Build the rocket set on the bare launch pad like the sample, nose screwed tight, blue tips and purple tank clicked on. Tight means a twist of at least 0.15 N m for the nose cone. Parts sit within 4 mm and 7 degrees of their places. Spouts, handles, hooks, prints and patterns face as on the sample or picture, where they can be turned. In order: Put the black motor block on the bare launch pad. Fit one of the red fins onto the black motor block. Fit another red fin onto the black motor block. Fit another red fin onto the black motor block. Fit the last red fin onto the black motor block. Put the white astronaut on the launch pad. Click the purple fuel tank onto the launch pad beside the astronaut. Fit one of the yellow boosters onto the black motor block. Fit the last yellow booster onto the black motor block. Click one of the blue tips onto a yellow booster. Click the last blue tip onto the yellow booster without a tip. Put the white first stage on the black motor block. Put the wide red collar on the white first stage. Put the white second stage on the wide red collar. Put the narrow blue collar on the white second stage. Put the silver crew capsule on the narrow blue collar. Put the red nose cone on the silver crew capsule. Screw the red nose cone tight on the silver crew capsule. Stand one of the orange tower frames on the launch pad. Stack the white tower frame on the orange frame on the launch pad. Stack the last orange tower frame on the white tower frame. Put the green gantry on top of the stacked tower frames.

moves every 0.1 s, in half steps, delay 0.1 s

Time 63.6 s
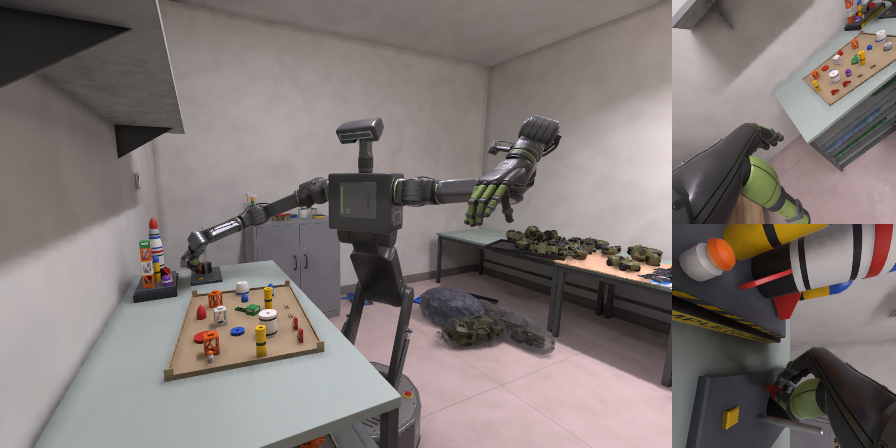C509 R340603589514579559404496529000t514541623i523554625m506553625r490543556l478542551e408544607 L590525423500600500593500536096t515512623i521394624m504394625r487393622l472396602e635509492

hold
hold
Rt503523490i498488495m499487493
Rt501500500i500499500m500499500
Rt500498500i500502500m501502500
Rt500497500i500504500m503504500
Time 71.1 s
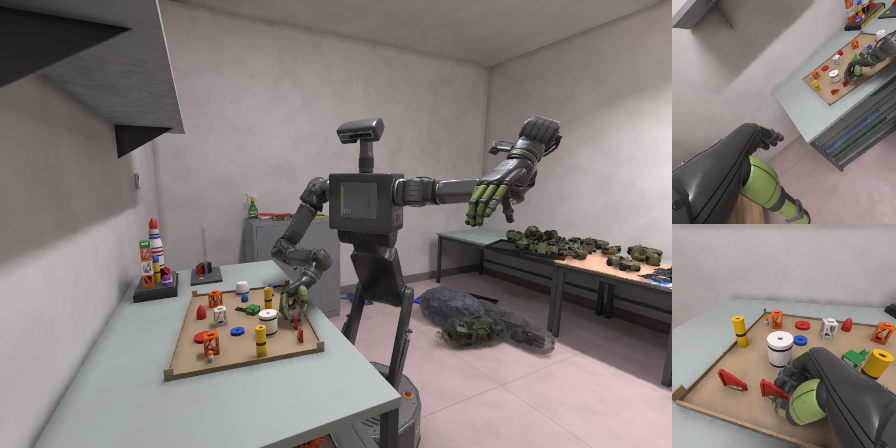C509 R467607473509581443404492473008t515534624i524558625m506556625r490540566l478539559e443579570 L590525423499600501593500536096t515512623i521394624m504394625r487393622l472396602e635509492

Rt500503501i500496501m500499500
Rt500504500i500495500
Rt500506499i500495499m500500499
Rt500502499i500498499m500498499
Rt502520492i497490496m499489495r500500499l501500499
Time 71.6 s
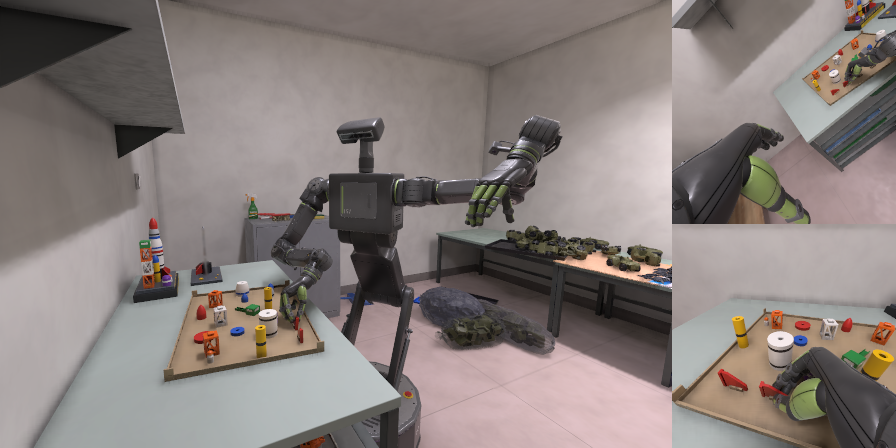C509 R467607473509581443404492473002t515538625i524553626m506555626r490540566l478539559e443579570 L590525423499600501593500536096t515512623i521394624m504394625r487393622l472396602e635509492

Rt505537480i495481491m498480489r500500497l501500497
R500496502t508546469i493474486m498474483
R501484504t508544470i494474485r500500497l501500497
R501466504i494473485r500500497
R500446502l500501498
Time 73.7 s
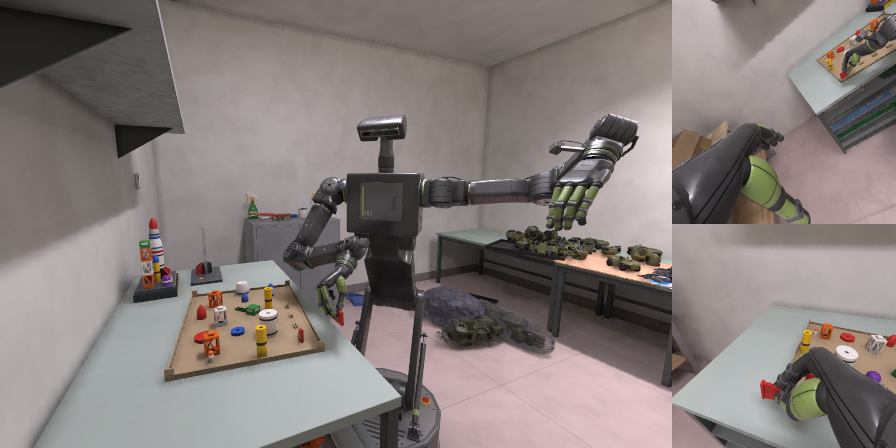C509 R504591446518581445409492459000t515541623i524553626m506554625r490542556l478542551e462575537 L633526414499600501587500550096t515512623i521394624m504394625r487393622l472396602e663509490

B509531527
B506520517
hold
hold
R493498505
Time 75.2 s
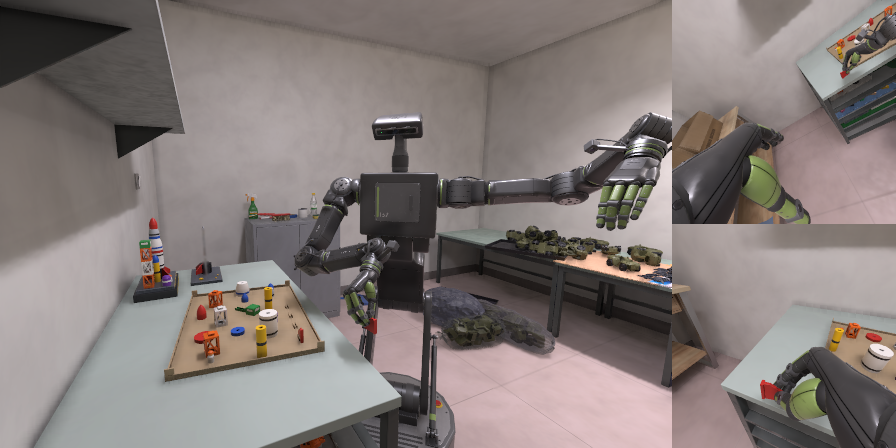C509 R518591437520581445411492456000t515541623i524553626m506554625r490543556l478542551e475576522 L652525414499600500583500556096t515512623i521394624m504394625r487393622l472396602e681509491

R427490526500520500500e467496524
R410488533500524500500e459492530
R401486537498526500500e456492536
R400486539500528502500e458492536
R401486537500528502500e462490535
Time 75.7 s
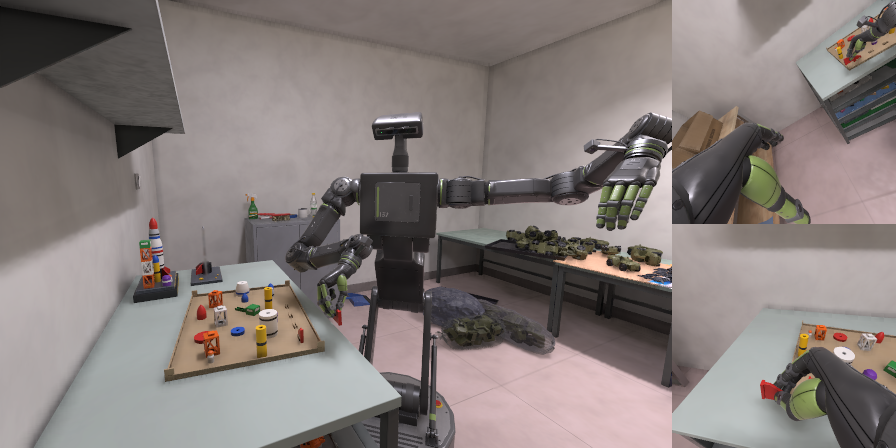C509 R496588445509581442404492474000t515541623i524553626m506554625r490543556l478542551e466574530 L652525414499600500583500556096t515512623i521394624m504394625r487393622l472396602e681509491

R402486539500528500500e462488537
R402488539500528500500e461486539
R400488541500530500500e463482539
R401486543500530500500e466482538
R403486545500530502500e468482538
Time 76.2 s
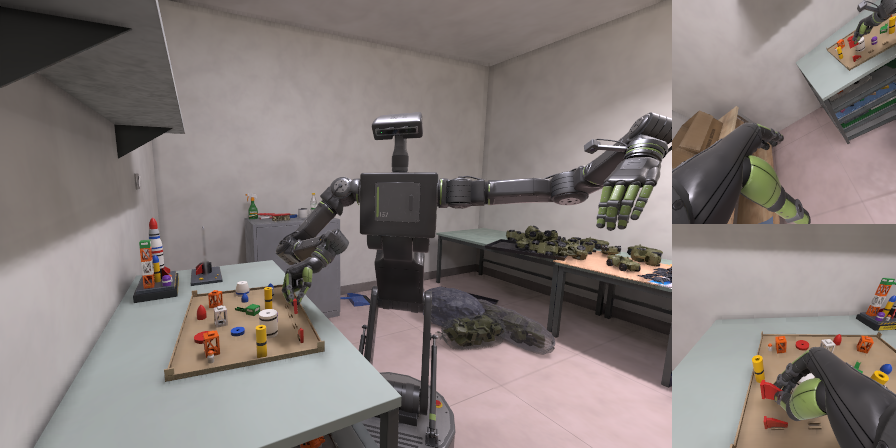C509 R469584455493581442400492501000t515541623i524553626m506554625r490543556l478542551e455571541 L652525414499600500583500556096t515512623i521394624m504394625r487393622l472396602e681509491

R403488545500530502500e468480538
R405490546500530500500e470476539
R404490548500530500500t507542473i493473484m498475482
R406492552500530500500
R407494554500532502500
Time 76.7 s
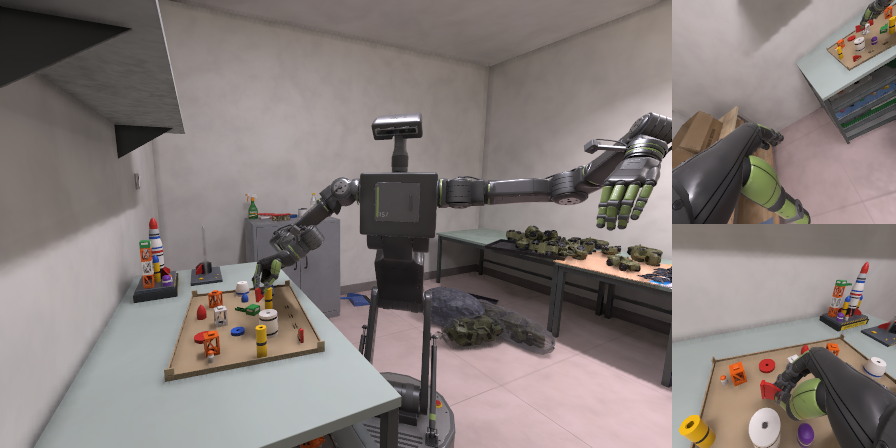C509 R442582468476581446405492529000t515541623i524553626m506553625r490543556l478542551e446565552 L652525414499600500583500556096t515512623i521394624m504394625r487393622l472396602e681509491

R409492557502532502500e478474536
R410492559502532500500e476470536
R412494562500534500500e480472537
R415494564500534502500e485474536
R418492569500534502500e487474536
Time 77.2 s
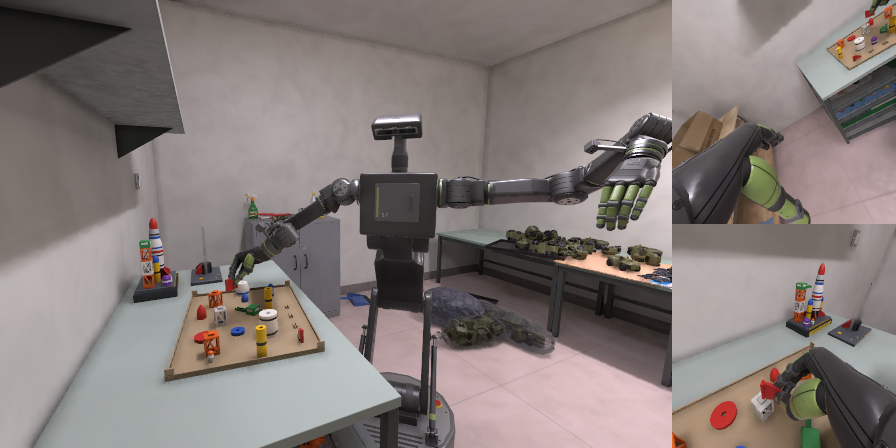C509 R416580485461581456418491557000t515541623i524553626m506553625r490543556l478542551e440557564 L652525414499600500583500556096t515512623i521394624m504394625r487393622l472396602e681509491

R422494572500534500500e487474534
R424494574500534500500e489472533
R427492577502534500500e491474533
R433492580502534500500e492474531
R436494585500536500500e494474531
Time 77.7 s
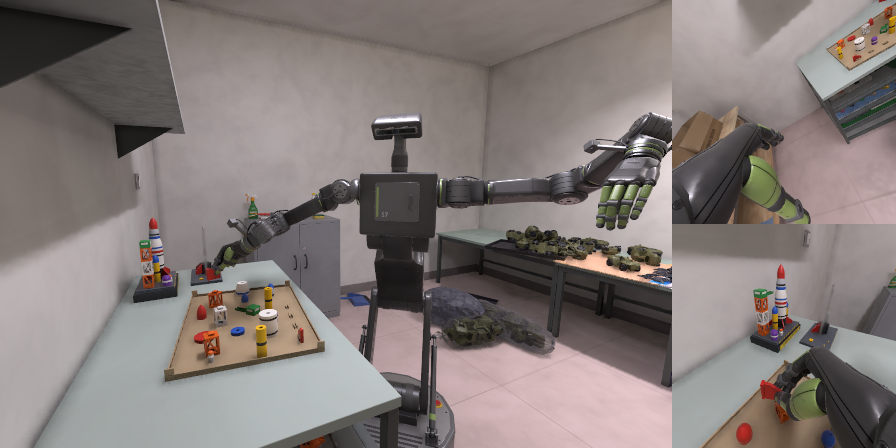C509 R395579505449581471441491580000t515541623i524553626m506553625r490543556l478542551e437550574 L652525414499600500583500556096t515512623i521394624m504394625r487393622l472396602e681509491

R437492587500536502500
R441492588502536502500
R447492591502536500500
R448492594500534500500
R452494594500534500500
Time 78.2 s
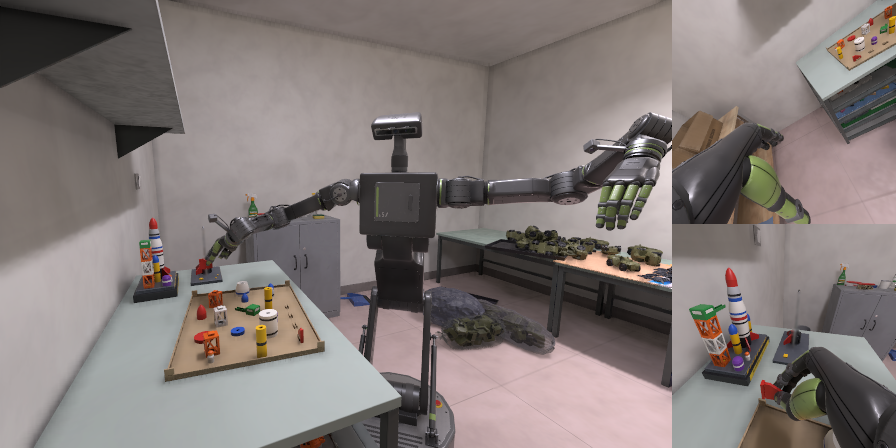C509 R377577533441580491474491596000t515541623i524553626m506553625r490543556l478542551e437543584 L652525414499600500583500556096t515512623i521394624m504394625r487393622l472396602e681509491

R456494597502536500500e505494524
R458494597502534500500e504494519
R460492598502534500500e505496517
R463494601502534500500
R465494601502534502500
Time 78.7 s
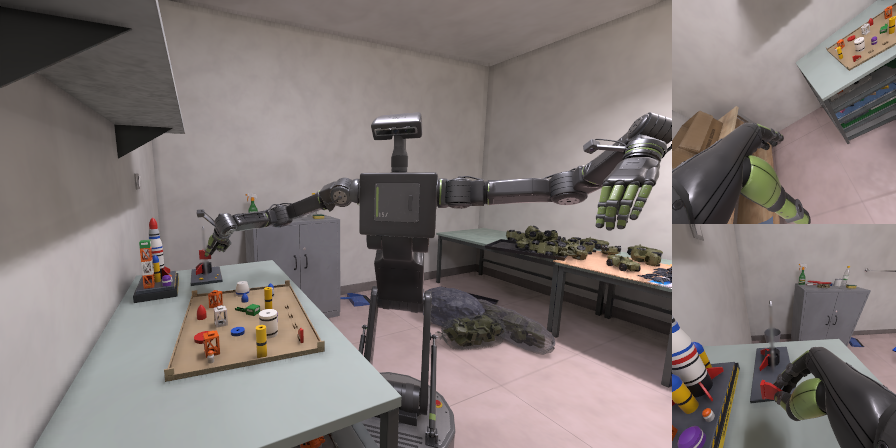C509 R366576558442581509503491600000t515541623i524553626m506553625r490543556l478542551e438543589 L652525414499600500583500556096t515512623i521394624m504394625r487393622l472396602e681509491

R467494599502534502500
R470500598500534500500
R471516590500530500500e495492495
R475532581502526500500e494492491
R480546565502522500500
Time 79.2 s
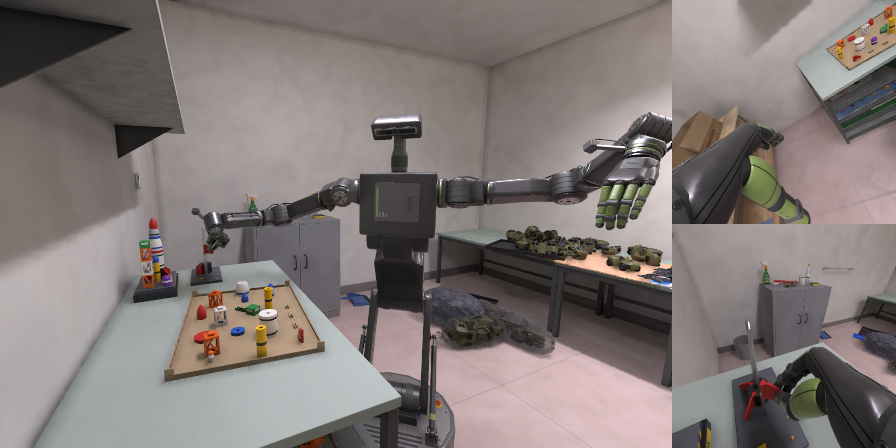C509 R358578585447581526533491594000t515541623i524553626m506553625r490543556l478542551e438542590 L652525414499600500583500556096t515512623i521394624m504394625r487393622l472396602e681509491

R486556548502516500500
R492548531502510502500
R494532517500506502500
R499514506
hold
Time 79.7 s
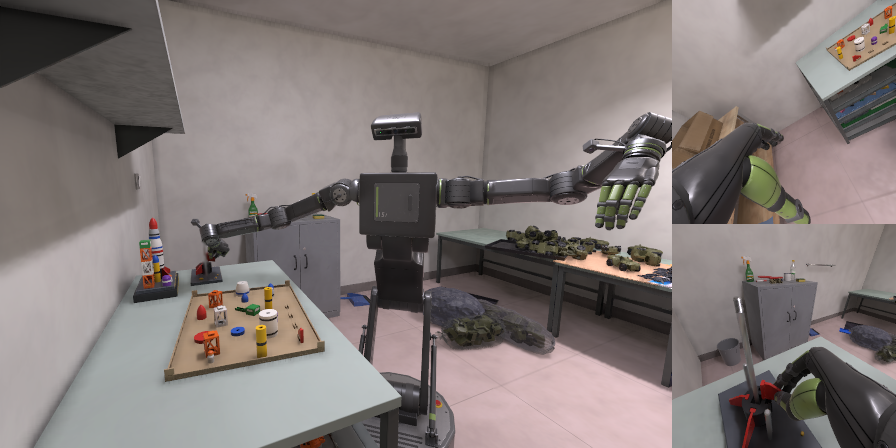C509 R355590596451580533544491589000t515541623i524553626m506553625r490543556l478542551e437544584 L652525414499600500583500556096t515512623i521394624m504394625r487393622l472396602e681509491

Rt507541474i493472483m498475482
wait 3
R502498500
hold
R502498498
hold
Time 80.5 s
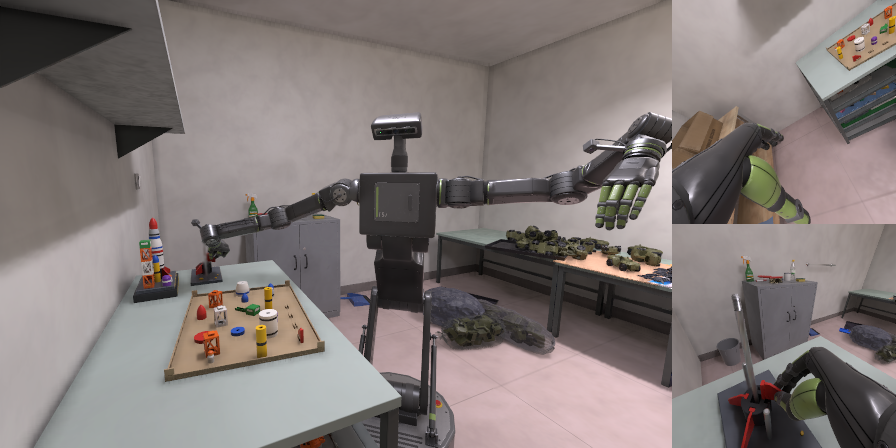C509 R355590595450580533544491589000t515541623i523552625m506553625r490543556l478542551e437545584 L652525414499600500583500556096t515512623i521394624m504394625r487393622l472396602e681509491

R502498500
hold
R502500500
R502504500
R502506500500502500500
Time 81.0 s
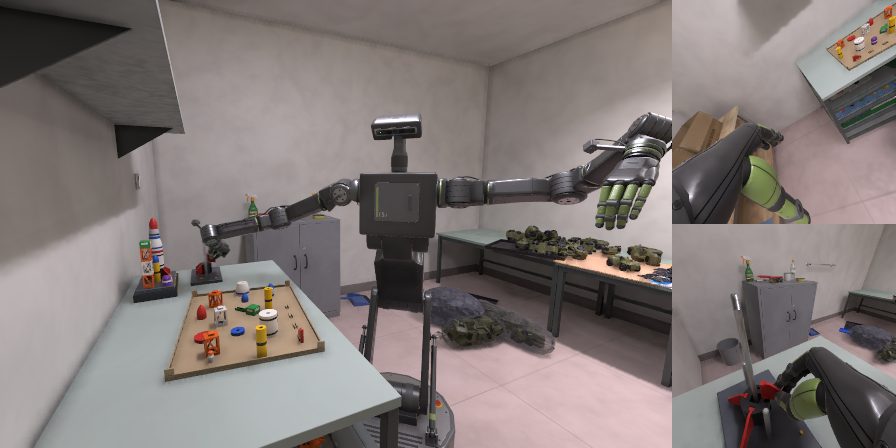C509 R355591595450580533544491589000t515541623i523552625m506553625r490543556l478542551e437545584 L652525414499600500583500556096t515512623i521394624m504394625r487393622l472396602e681509491

R502508500
R502510500
R502510500
R502508500
R502508500
